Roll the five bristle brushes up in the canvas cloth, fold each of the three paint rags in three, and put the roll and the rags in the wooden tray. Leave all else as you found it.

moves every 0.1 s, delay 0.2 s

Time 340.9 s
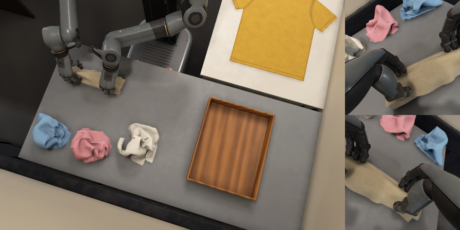C578 R393780357523596515477520405036t517520624i526573625m506572624r485573621e391718462 L426781348489597523523480595036t517479623i526427625m506427625r485427621e521713392

R503495509498500501500 L503497509498500501500
R503495509498500501500 L503497509497500501500
R503498509498500500500 L503498509
R503500508 L503500510499500500500
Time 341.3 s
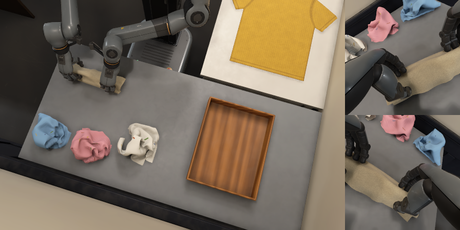C578 R394778360521597512477517404036t517520624i526573625m506573624r485573621e392718466 L427780350488597520523483596036t517479623i526427625m506427625r485427621e523714394

R503500508499500500500 L503500510
R503500509 L503500510499500500500
R503500510499500500500 L503501510
R503500509 L503501510499500500500
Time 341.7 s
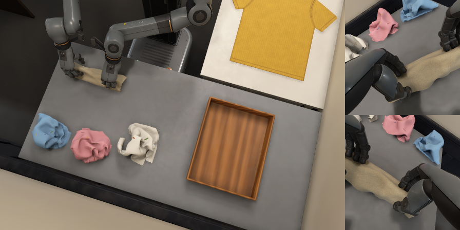C578 R395778363521597510477515404036t517520624i526573625m506573624r485573621e393718471 L428779354487597518523485596036t517479623i526427625m506427625r485427621e526715396

R502501509499500501500 L503500510
R502501509 L503500509499500501500
R503500509499499500500 L502500509
R503500508 L502500509499500500500
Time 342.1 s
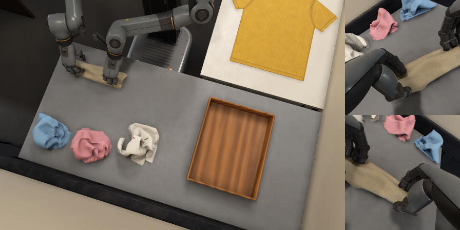C578 R396778367521597509477513404036t517520624i526573625m506573624r485573621e394717476 L429780358487598517523486596036t517479623i526427625m506427625r485427621e528716399

R502500506500500500500 L502501506
hold
L500500500
hold
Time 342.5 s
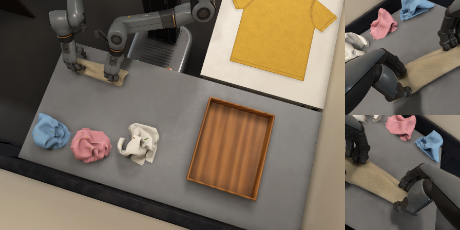C578 R397778370520598508477512403036t517520624i526573625m506573624r485573621e395717479 L430780362487598516523488597036t517479623i526427625m506427625r485427621e530717401

hold
hold
R499497497502500500500 L498496495502500500500e498497492
R498495493504500499500 L497494489505500499500
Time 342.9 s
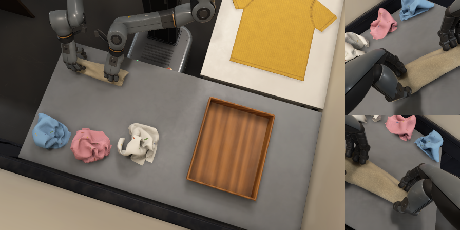C578 R397778370520598508477512403036t517520624i526573625m506573624r485573621e395717479 L430780362487598516523488597036t517479623i526427625m506427625r485427621e530717401

R497498491507500498500 L497497486507500498500
R497503493508500497500 L496502488509500497500
R499504495507500497500 L497504493508500497500
R500504498506500498500 L499503497506500498500
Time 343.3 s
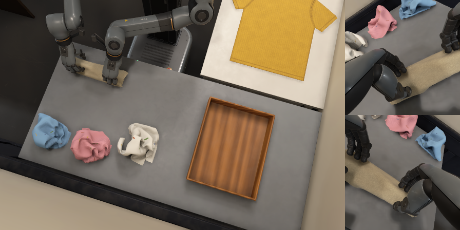C578 R397777368522597514478519404036t517520624i526573625m506573624r485573621e393717475 L429778358488597522523481596036t517479623i526427625m506427625r485427621e527716397

R500503499505500499500 L500503499505500499500
R500503500504500499500 L500503499504500499500
L500502499503500499500
R500501499501500500500 L500501500
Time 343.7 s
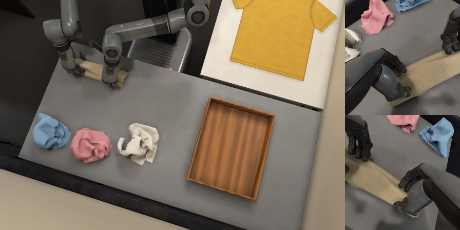C578 R396779367525594524479529407036t517520624i526573625m506573624r485573621e391717469 L429780356491594533522470593036t517479623i526427625m506427625r485427621e524714395

hold
hold
R500497502497500501500 L501498501496500501500
R501495503494500502500 L502496503493500502500
